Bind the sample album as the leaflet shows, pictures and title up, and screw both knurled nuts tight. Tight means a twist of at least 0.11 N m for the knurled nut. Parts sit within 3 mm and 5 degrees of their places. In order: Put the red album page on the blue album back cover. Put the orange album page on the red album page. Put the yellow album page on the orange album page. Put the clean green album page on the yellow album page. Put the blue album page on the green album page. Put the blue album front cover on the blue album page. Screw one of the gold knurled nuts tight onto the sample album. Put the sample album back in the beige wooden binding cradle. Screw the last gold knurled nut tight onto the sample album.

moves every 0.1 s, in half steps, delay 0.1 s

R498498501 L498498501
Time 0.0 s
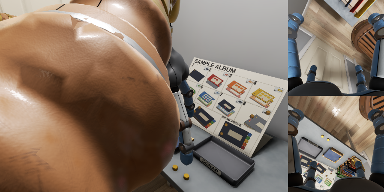C527 R504559333500600500450500587196t500390679i609500679m500609679r391500679e474519238 L462556464500600500550500413195t500610679i610500679m500390679r390500679e372527498

R498494501 L498494500
R496484501e503486505 L496484499e502486499
R496468499e503470505 L496470499e500470498
R496456499e503458505 L496458501e502458499
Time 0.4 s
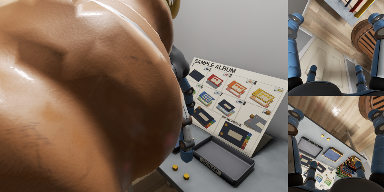C527 R504556333500600500450500587196t500390679i609500679m500609679r391500679e474516238 L462553464500600500550500413195t500610679i610500679m500390679r390500679e372524498

R496448501e505454505 L496448501e504454499
R498448501e504456507 L498450501e504456499
R498454501e504458507 L498454500e505456497
R498456501e503458505 L498456500e504456499
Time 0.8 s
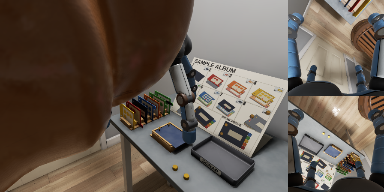C527 R504545333500600500450500587196t500390679i609500679m500609679r391500679e474506238 L462542464500600500550500413195t500610679i610500679m500390679r390500679e373514498

R498458500e503460505 L496458499e502460499
R498458500e503460505 L496458501e502460499
R496458501e503460505 L496458501e502460499
R496458501e503460505 L498460501e502460499
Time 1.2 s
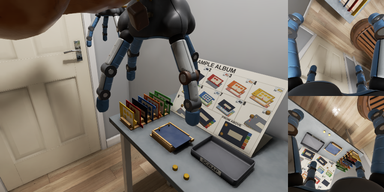C527 R504536333500600500450500587196t500390679i609500679m500609679r391500679e474496238 L462533464500600500550500413195t500610679i610500679m500390679r390500679e373504498

R496460501e503460505 L498460501e502460499
R498466501e501464504 L496466499e502464499
R498478500e501476504 L496478499e500474498
hold
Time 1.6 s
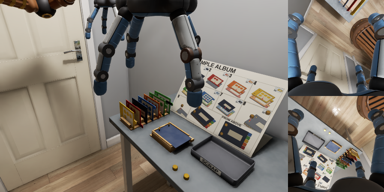C527 R504529333500600500450500587196t500390679i609500679m500609679r391500679e474489238 L462526464500600500550500413195t500610679i610500679m500390679r390500679e372497498

hold
hold
hold
R496496501
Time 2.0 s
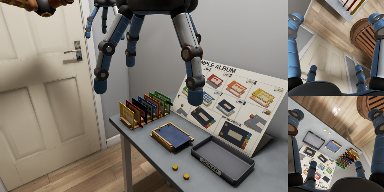C527 R504529333500600500450500587196t500390679i609500679m500609679r391500679e474489238 L462526464500600500550500413195t500610679i610500679m500390679r390500679e372497498

B501499500
B503495501
B506488502
B509480503
B513472504
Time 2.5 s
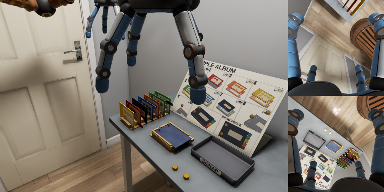C527 R507528333500600500450500586196t500390679i609500679m500609679r391500679e479489236 L464526463500600500551500414195t500610679i610500679m500390679r390500679e376497495

B517466505
B520460506
B522455507
B524450508
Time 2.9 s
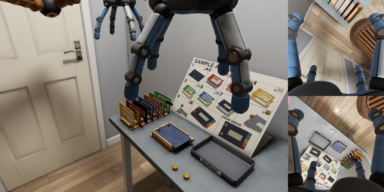C527 R522529325500600500448500585196t500390679i609500679m500609679r391500679e497489228 L478526455500600500552500415195t500610679i610500679m500390679r390500679e389497485

B526447508
B528444508
B529441508
B530439509
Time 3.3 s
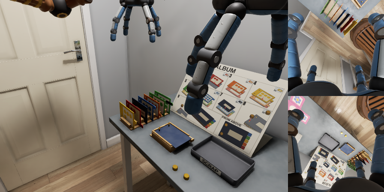C527 R542529316500600500446500584196t500390679i609500679m500609679r391500679e516489220 L494526445500600500554500416195t500610679i610500679m500390679r390500679e404497475

B530439510
B530439509
B529441509
B528443509
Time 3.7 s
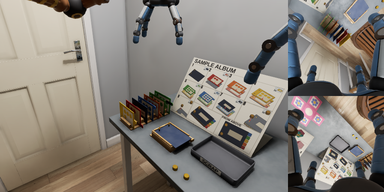C527 R568529305500600500444500583196t500390679i609500679m500609679r391500679e545489208 L517526433500600500556500417195t500610679i610500679m500390679r390500679e425497460

B527446508
B525450507
B522454507
B519459506
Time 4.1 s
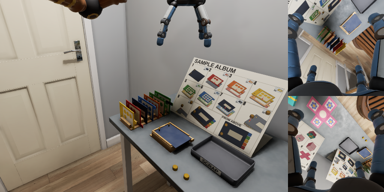C527 R594529295500600500442500581196t500390679i609500679m500609679r391500679e576489197 L539526422500600500558500419195t500610679i610500679m500390679r390500679e448497445

B517466505
B514473504
B510479503
B507486502
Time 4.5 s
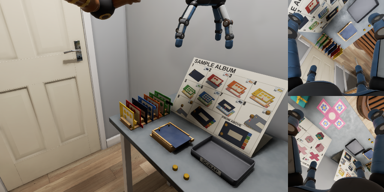C527 R607529291500600500440500580196t500390679i609500679m500609679r391500679e588489193 L550526416500600500560500420195t500610679i610500679m500390679r390500679e457497440

B503493501
hold
hold
hold
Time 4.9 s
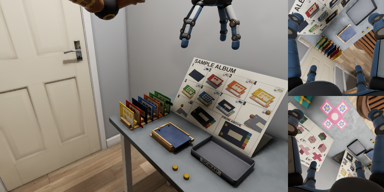C527 R610529289500600500440500580196t500390679i609500679m500609679r391500679e592489191 L553526415500600500560500420195t500610679i610500679m500390679r390500679e460497438

hold
hold
hold
hold
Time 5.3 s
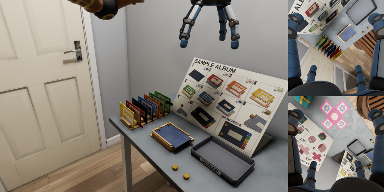C527 R610529290500600500440500580196t500390679i609500679m500609679r391500679e592489191 L553526415500600500560500420195t500610679i610500679m500390679r390500679e460497438

hold
R466506533504504507500t500501500i499500500m500499500r501500500e513470513 L480498522500496500500e478476515
R438516566507510512500t500507500i494500500m500494500r506500500e521448523 L467498544500490500500e454450530
R429518576509512514500t500512500i488500500m500488500r512500500e522476538 L461498555500488500500e443438532
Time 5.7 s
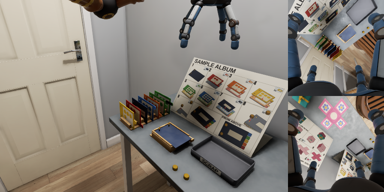C527 R606530294496600502442496581196t500391679i609500679m500609679r391500679e594483194 L551526417499600501562501421195t500610679i610500679m500390679r390500679e455491441

R427520575510510517500t500511500i489500500m500489500r511500500e518518547 L461498555498488500500e444436528
R428522574510510517500t500508500i489500500m500489500r511500500e515540551 L464498551499488498500e445436524
R429522574511510515500t500505500i489500500m500489500r511500500e513544552 L464496547500490498500e446434520
R429520574513510515500t500505500i489500500m500489500r511500500e508544553 L461496544500490500500e451446515
